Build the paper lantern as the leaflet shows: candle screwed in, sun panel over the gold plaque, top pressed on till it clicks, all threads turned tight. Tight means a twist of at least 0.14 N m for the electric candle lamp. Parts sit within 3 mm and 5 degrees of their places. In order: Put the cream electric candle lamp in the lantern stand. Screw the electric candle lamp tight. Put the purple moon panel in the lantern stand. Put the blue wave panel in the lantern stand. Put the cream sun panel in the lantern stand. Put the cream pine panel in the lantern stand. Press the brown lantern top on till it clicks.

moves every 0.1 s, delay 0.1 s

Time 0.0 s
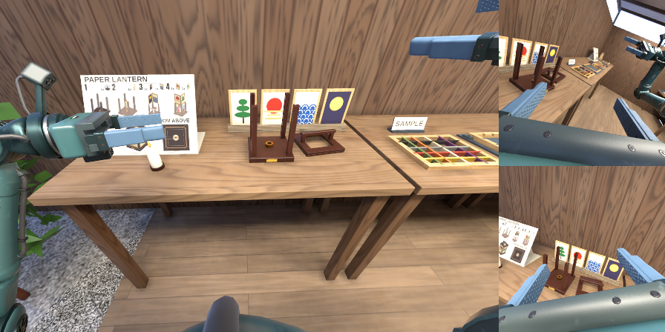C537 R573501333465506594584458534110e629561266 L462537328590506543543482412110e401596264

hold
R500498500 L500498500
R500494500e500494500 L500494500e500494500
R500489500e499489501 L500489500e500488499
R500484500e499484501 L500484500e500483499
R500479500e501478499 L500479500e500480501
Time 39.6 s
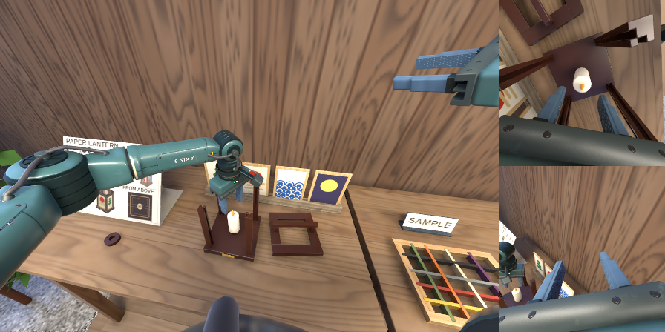C537 R573521343452522585575460553053e624573267 L489612346500600500439500421052e428549303

R500552523488489495486 L489466498502458497500
R500551523488488495500 L482470498504461495500
R500550523489488495500e494504509 L477474497505465494500
R501550523489489496500e491504514 L470478495507469492500
R501551523488489496500e490502517 L464481494509471491500
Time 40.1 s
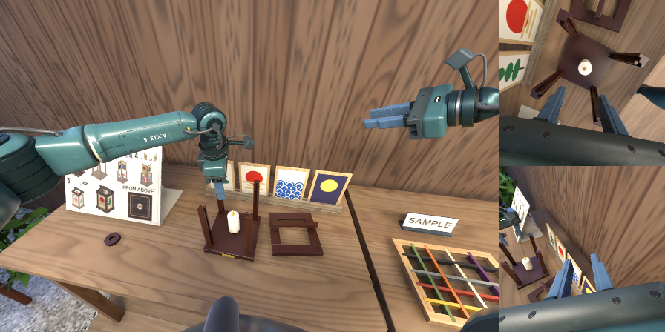C537 R573545355439542568559467574030e622578269 L483596345505600505504505400052e416541299

R501550523489489495500e489500520 L461484494510473491500
R501550523489488495500e486500524 L460484494510474491500
R502550523489488495500e482500527 L459484494510475491500
R502549522489489495500 L458484494510475491500
R502546520489490495500 L457485494510475491500
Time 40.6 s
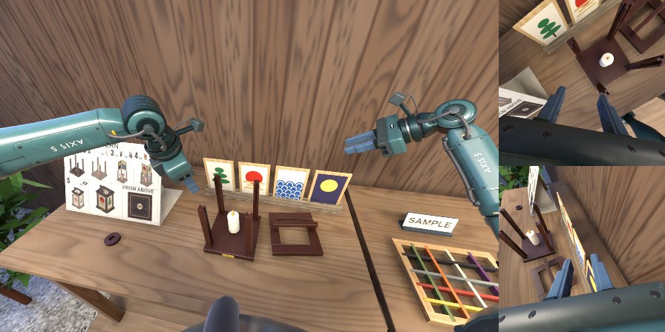C537 R574575369431560540536482591030e614578281 L461585342513594530559517421052e391539283

R502541518490491496500 L457485493510475491500
R502534516493493497500 L457484493510474491500
R502527512494495497500 L457483493510474491500
R502519508496496497500 L456484493510475491500
R501512505498498498500 L456484493510475491500
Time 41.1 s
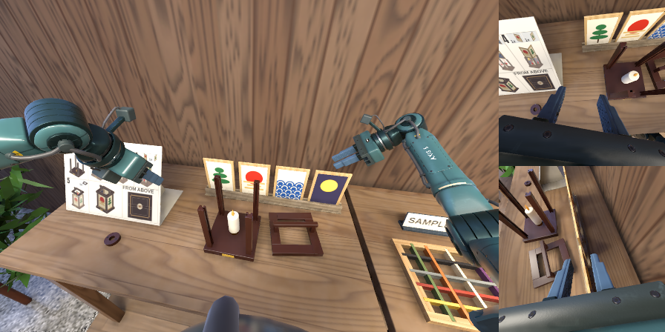C537 R575596378430569518520496598030e603574295 L438576338509584553591515460052e375541262

R501506503499499499500 L459485494510477492500
R500502501 L463486494509479493500
L470489495507483494500
L476491496505486495500
L483494497504490497500
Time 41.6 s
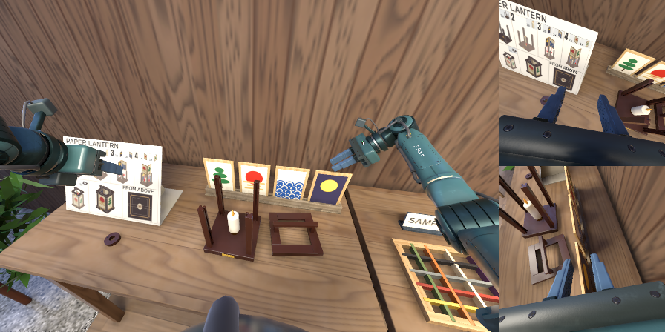C537 R575599379431571514517497598030e601572298 L417569335496573568600504501052e369542244

L489496498503494498500
hold
hold
hold
hold
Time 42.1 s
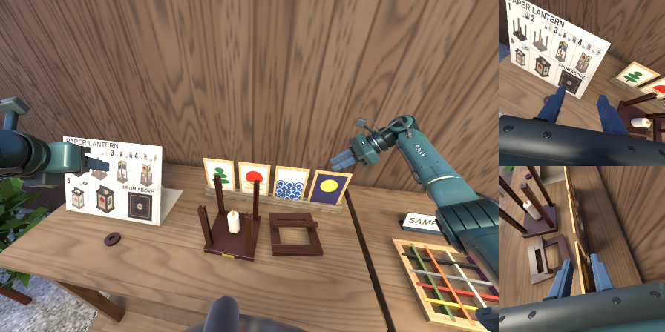C537 R575599379431571514518497598030e601572298 L412567334492571570599500511052e368542239

R499503499500500500497
R497508497501501500491
R496513496
R497517496501500500497 L500500500
R498518498
R499517500501500500500
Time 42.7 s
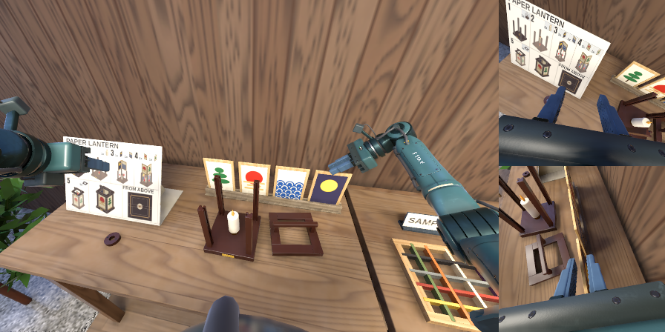C537 R574604378431571516518496598018e602576295 L412567334492571570599500511052e368542240

R499513500
R500508500
hold
hold
R500500500500500499482
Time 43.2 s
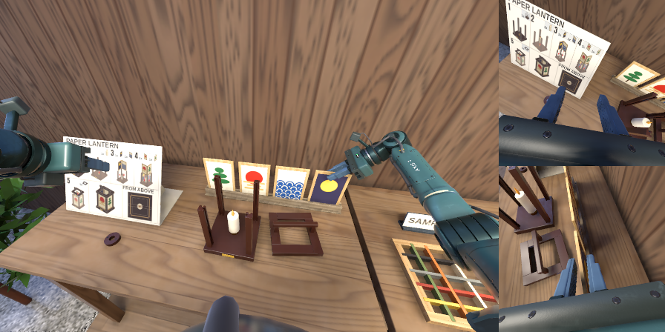C537 R573609378431571516518495598018e601578294 L412567334492571570599500511052e368542240

hold
R500500500500500500500
hold
hold
hold
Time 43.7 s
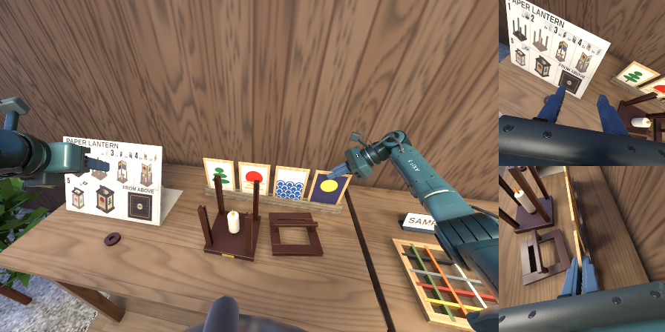C537 R573610378432571516518495598004e601578294 L412567334492571570599500511052e368542240

R500498500
R500495500
R500489499
R500484497
R499478492
R497473487e509502491
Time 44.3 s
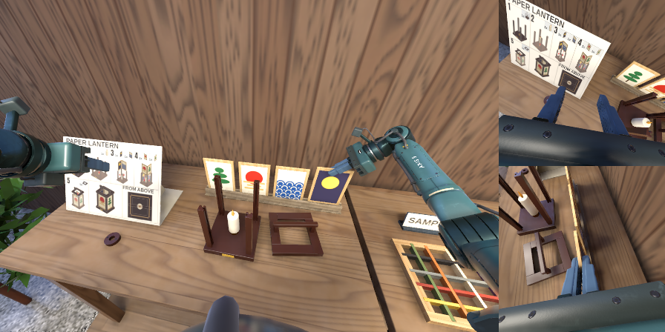C537 R573604377432571516518495598004e602577294 L412567334492571570599500511052e368542240

R494469482499501501500
R489467479499503501500
R482467478499506500500
R475468480500509500500
R468470486500513501500
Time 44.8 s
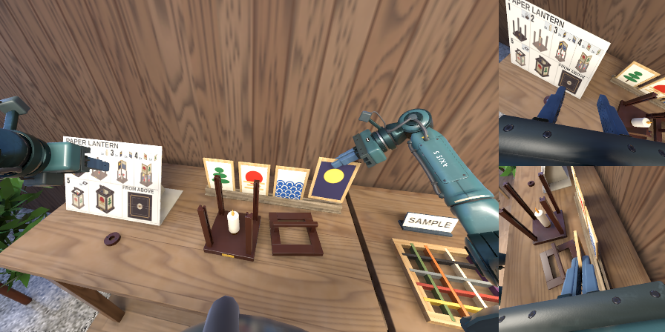C537 R567587367433571521525496597004e609578287 L412567334492571570599500511052e368542240

R462471491499516501500
R458473495499518501500e493503505
R456473496500519501500e488502511
R455473497500520501500e484499517
R456473497499520501500e480495523
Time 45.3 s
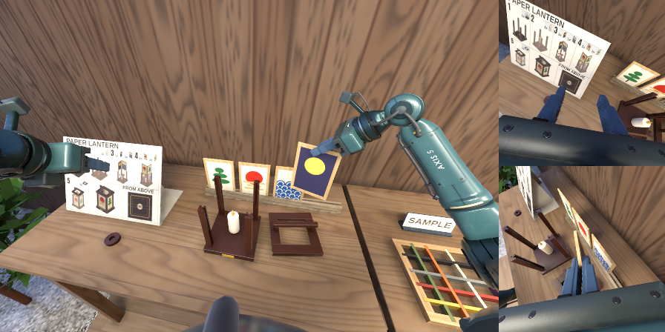C537 R546573363442571541554496584004e608579287 L412567334492571570599500511052e368542240

R456474497499520501500e474493527
R456474496499520501500e468490530
R456475496500521501500e462487532
R456476496500521500500e457484532
R455480495499521500500e456476530
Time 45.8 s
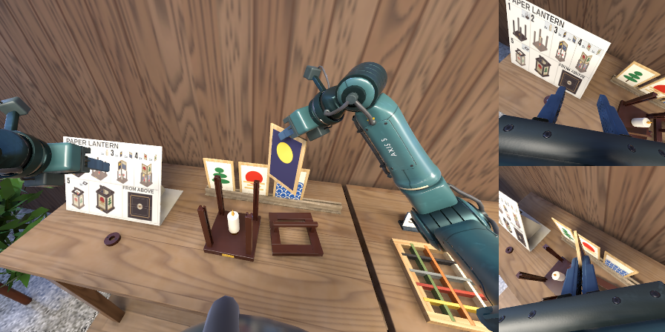C537 R524560361458570557579498561004e593575302 L412567334492571570599500511052e368542240

R454484495499521501500e460464527
R454489494500522501500e463458523
R453494494500522501500e458456519
R451497493499522501500e452455514 Le501496499
R451500493499522501500e446457508
